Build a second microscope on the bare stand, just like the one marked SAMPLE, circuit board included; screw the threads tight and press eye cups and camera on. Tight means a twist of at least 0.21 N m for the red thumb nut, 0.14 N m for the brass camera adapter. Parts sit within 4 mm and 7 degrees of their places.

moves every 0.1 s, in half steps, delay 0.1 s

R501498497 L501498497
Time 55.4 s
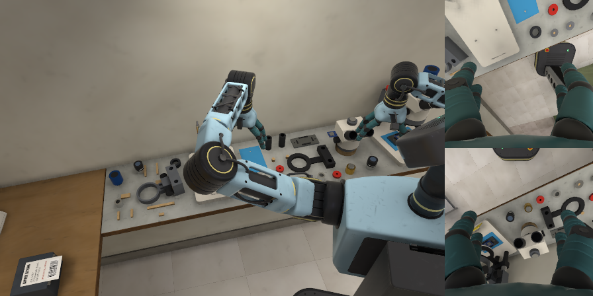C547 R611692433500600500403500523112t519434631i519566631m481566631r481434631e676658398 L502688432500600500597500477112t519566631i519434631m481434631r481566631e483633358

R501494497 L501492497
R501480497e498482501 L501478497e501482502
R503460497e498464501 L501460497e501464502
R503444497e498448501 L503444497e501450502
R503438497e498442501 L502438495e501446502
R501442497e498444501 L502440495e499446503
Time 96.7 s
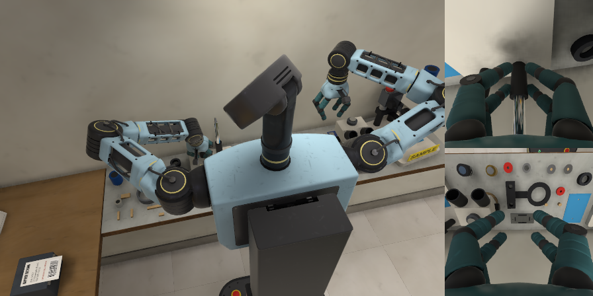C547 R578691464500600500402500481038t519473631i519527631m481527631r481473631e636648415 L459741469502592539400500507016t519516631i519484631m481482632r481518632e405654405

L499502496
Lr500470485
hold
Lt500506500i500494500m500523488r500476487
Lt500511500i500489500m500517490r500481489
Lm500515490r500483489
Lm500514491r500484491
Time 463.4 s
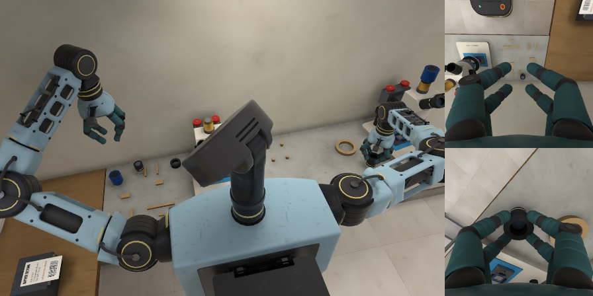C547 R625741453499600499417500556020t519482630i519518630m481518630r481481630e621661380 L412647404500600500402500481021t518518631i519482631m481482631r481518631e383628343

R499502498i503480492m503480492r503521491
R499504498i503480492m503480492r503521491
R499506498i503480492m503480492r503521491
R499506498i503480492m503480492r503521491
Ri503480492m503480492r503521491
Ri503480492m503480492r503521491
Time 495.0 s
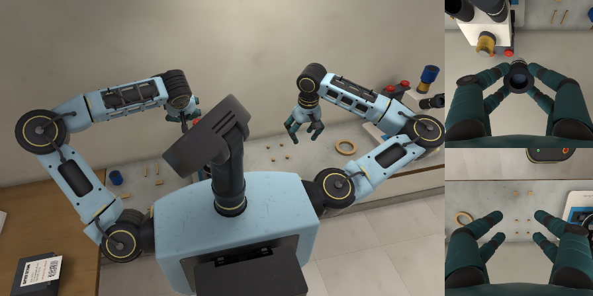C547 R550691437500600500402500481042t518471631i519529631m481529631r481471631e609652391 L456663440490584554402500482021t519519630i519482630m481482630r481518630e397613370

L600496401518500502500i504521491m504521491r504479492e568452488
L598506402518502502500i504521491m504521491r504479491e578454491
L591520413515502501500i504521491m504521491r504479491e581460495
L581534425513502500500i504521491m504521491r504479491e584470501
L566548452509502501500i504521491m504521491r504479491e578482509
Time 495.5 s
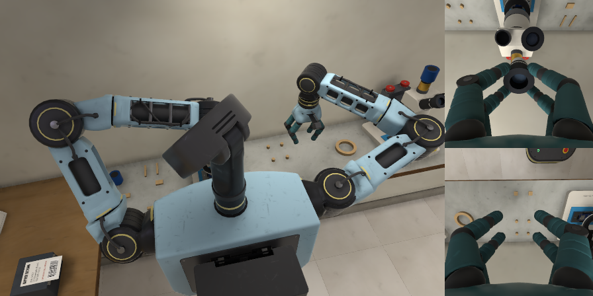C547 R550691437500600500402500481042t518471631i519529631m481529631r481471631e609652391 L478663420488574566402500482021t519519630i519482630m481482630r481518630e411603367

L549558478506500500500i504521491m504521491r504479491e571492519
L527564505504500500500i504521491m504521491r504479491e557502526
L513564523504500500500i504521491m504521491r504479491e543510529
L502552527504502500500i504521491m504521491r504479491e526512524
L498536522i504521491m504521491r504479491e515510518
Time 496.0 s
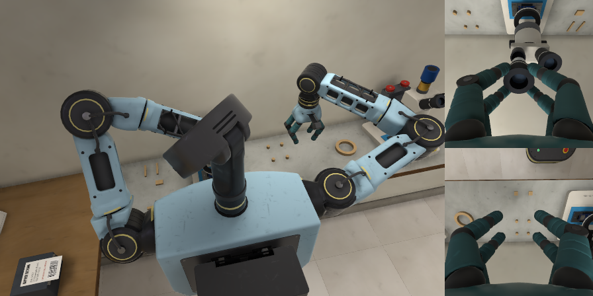C547 R550691437500600500402500481042t518471631i519529631m481529631r481471631e609652391 L486674418488572569402500482021t519519630i519482630m481482630r481518630e425601370

L498518511i504521491m504521491r504479491
L498508505i504521491m504521491r504479491
Li504521491m504521491r504479491
Li504521491m504521491r504479491
Li504521491m504521491r504479491
Li504521491m504521491r504479491
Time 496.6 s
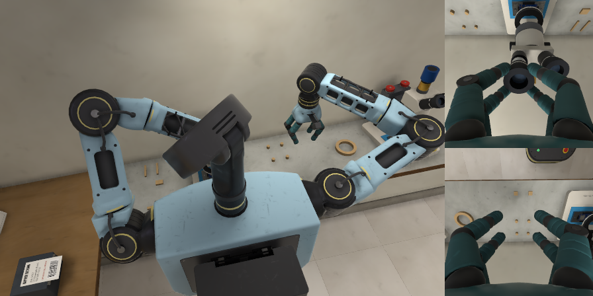C547 R550691437499600500402500481042t518471631i519529631m481529631r481471631e609652391 L486679421488571570401500483021t519519630i519482630m481482630r481518630e427602373

L497500497502500499500i504521491m504521491r504479491
L496500500i504521491m504521491r504479491
L496502501i504521491m504521491r504479491
L495504504503500501500i504521491m504521491r504479491
L497506503i504521491m504521491r504479491
L497506503i504521491m504521491r504479491
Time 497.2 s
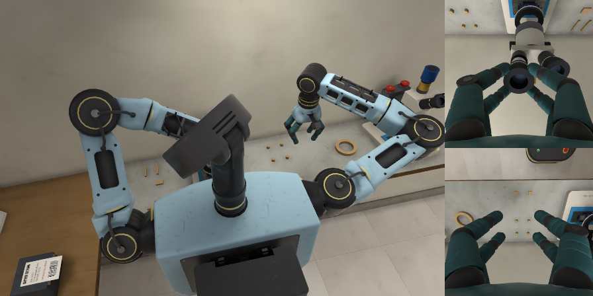C547 R550691437499600500402500481042t518471631i519529631m481529631r481471631e609652391 L486679422488570570401501483021t519519630i519482630m481482630r481518630e427602373

L497506503502500499500i504521491m504521491r504479491
L496506506i504521491m504521491r504479491
L496508506i504521491m504521491r504479491
L496508506i504521491m504521491r504479491
L496508506i504521491m504521491r504479491
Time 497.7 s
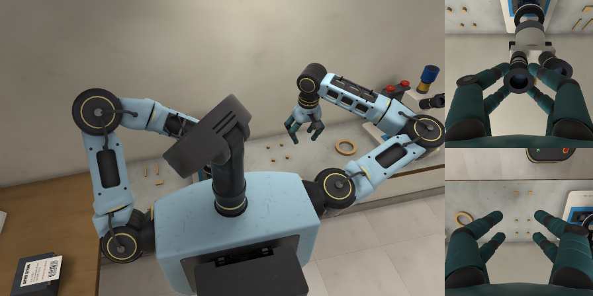C547 R550691437499600500402500481042t518471631i519529631m481529631r481471631e609652391 L486681424488569571401500483021t519519630i519482630m481482630r481518630e427603374

L496508508i504521491m504521491r504479491
L496508508i504521491m504521491r504479491
L498508507i504521491m504521491r504479491
L498508505i504521491m504521491r504479491
L498508505i504521491m504521491r504479491
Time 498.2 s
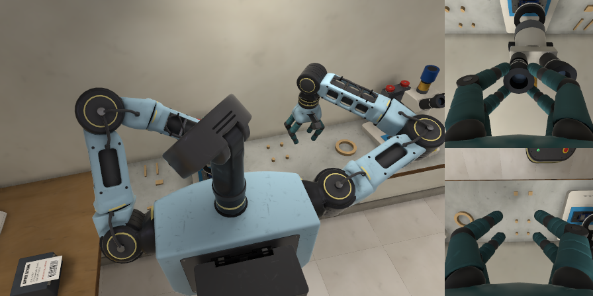C547 R550691437499600500402500481042t518471631i519529631m481529631r481471631e609652391 L485683426488569571401500483021t519519630i519482630m481482630r481518630e428603375

L498508505i504521491m504521491r504479491
L497506503i504521491m504521491r504479491
Li504521491m504521491r504479491
L497500499i504521491m504521491r504479491
Li504521491m504521491r504479491
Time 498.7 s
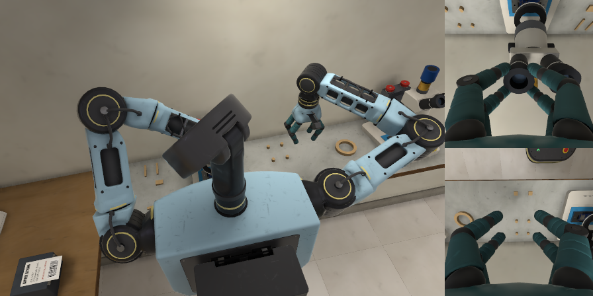C547 R550691437499600500402500481042t518471631i519529631m481529631r481471631e609652391 L485684427488569571401500483021t518519630i519482630m481481630r481518630e428604376

Li504521491m504521491r504479491
Li504521491m504521491r504479491
Li504521491m504521491r504479491
Li504521491m504521491r504479491
L502500499i504521491m504521491r504479491
L506500500i504521491m504521491r504479491
L509500501i504521491m504521491r504479491
L506500500i504521491m504521491r504479491
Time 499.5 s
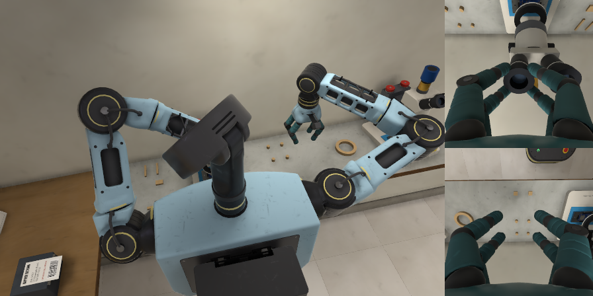C547 R550691437500600500402500481042t518471631i519529631m481529631r481471631e609652391 L485684427488569571401500483021t518519630i519482630m481482630r481519630e429604376

Li504521491m504521491r504479491
Li504521491m504521491r504479491
Li504521491m504521491r504478491
Li505521491m504521491r505478491
Li505521491m505521491r505479491
Li505521491m505521491r505479491
Lt499494498i502511496m502511496r502489496
Lt500499500i500499500m500499500r500499500
Lt500502500i500498500m500498500r500502500
Lt500504500i500496500m500496500r500504500
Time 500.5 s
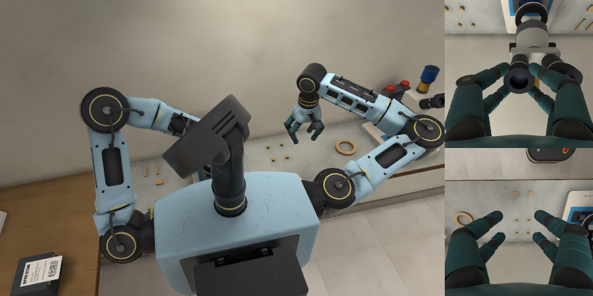C547 R550691437499600500402500481042t518471631i519529631m481529631r481471631e609652391 L486684427488569571402500483023t519520630i519481630m481481630r481519630e430604377

Lt500508500i500492500m500493500r500508500
Lt500509500i500491500m500492500r500509500
Lt500506500i500494500
Lt500502501m500497501r500503501
Li500499501
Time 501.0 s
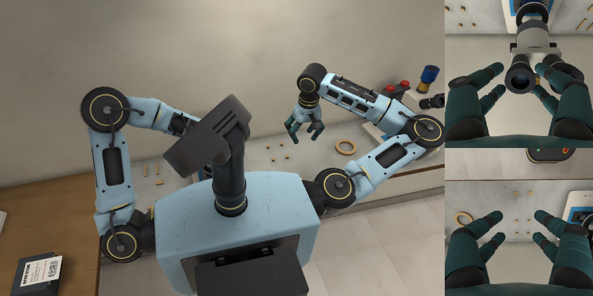C547 R550691437499600500402499481042t518471631i519529631m481529631r481471631e609652391 L486684427488569571401500483042t519530630i519471630m481472630r481529631e430605377

Lr500499500
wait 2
L499492492
L500484483
L501468468
L501456457497500499500
L488446449496498500500e468480465
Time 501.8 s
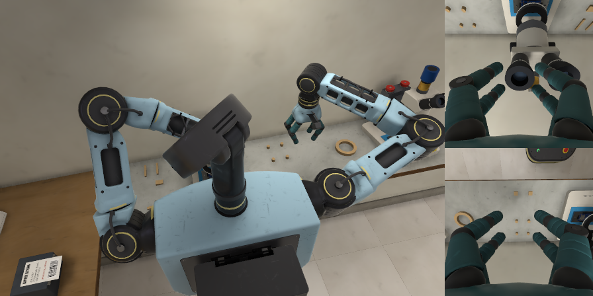C547 R550691437499600500402499481042t518471631i519529631m481529631r481471631e609652391 L486682425488569571401500483043t519529631i519471631m481471631r481529631e429604375

L468444448493498498500e447482460
L436450460491498499500e416492457
L409460474489500498500e389508460
L383476494486500497500e368526461
L367490509482498498500t500503500i500497500m500497500r500503500e359544460
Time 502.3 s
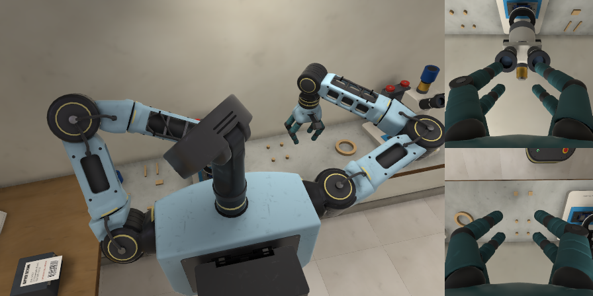C547 R551691437499600500402499481042t518471631i519529631m481529631r481471631e609652391 L479672417489572568401501483043t519529631i519471631m481471631r481529631e416601367

L360502520480498499500e361562460
L360512526478498498500r500503500e371574458
L362520532478498498500e384580458
L361526534477498496500e401582458
L362532536475498496500
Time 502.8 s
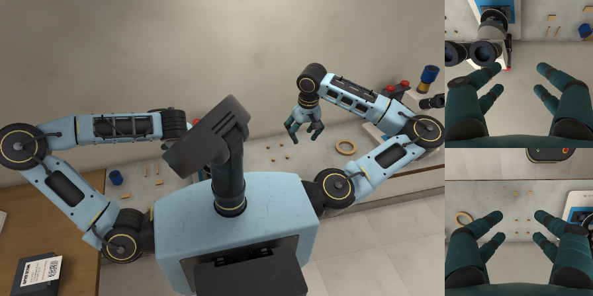C547 R550691437499600500402499481042t518471631i519529631m481529631r481471631e609652391 L452672421491581558402501483048t519532631i519468631m481468631r481531631e389613359

L363536540475498496500
L366540541473498497500
L367544543474498499500
L368548542473498497500
L370554542473498497500
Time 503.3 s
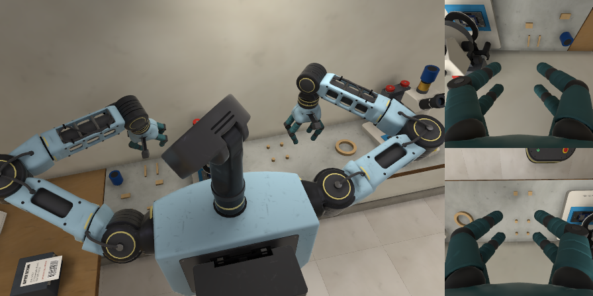C547 R550691437499600500402499481042t518471631i519529631m481529631r481471631e609652390 L428679428493590544402502482048t519532631i519468631m481468631r481532631e374629352

L372560541473498497500
L375566542475498496500
L379570543476498498500e496538529
L383578541476498498500e500540540
L391586538476498498500e505538549
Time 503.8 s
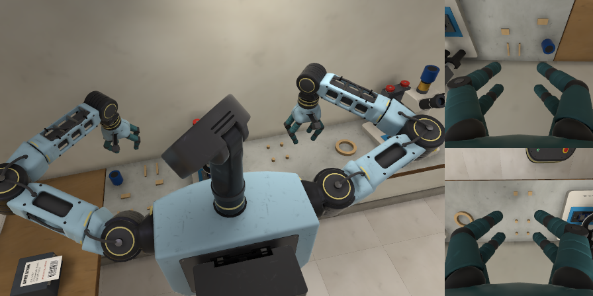C547 R550691437500600500402500481042t518471631i519529631m481529631r481471631e609652390 L400692438497597525402501481048t519532631i519468631m481468631r481532631e371638354

L396594536478498498500e511532553
L406604533480498499500e517530558
L417612529482498498500e521534563
L430620524485500499500e523544562
L445624518487500500500e525550561
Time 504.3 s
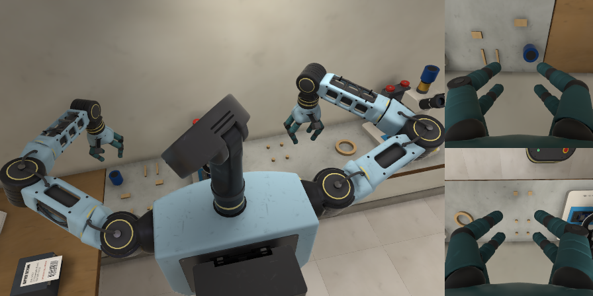C547 R550691437500600500402500481042t518471631i519529631m481529631r481471631e609652390 L380711445499600508402501481048t519532631i519468631m481468631r481532631e373645364

L462618512489500500500e525550550
L474604505e521546546
L486578503496500501500
L493554498
hold
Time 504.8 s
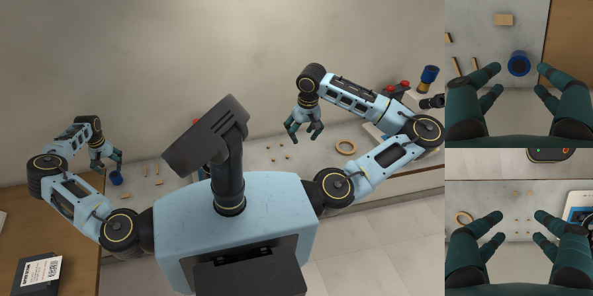C547 R550691437500600500402500481042t518471631i519529631m481529631r481471631e609652390 L372732448501600501402501480048t519532631i519468631m481468631r481532631e377654374

L501512497
L501504497500498500500
hold
hold
L499498498500500500500
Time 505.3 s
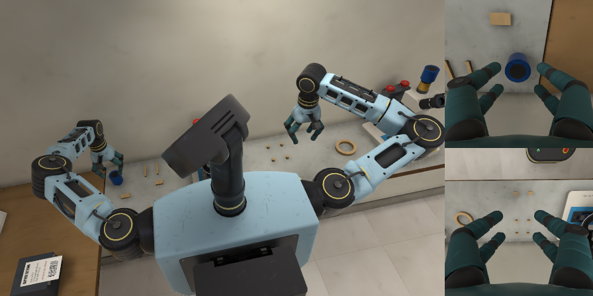C547 R550691437500600500402500481042t518471631i519529631m481529631r481471631e609652390 L372737448500600500402500480048t519532631i519468631m481468631r481532631e378655376

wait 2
L502502499
L503510501
L503522501500502500500
L503534501
L502542499
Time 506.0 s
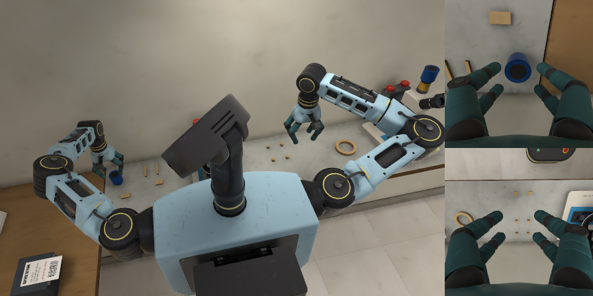C547 R550691437500600500402500481042t518471631i519529631m481529631r481471631e609652390 L372738448500600500402500480048t519532631i519468631m481468631r481532631e379656376

L502544499
L501536497
L501526497
hold
L501506497
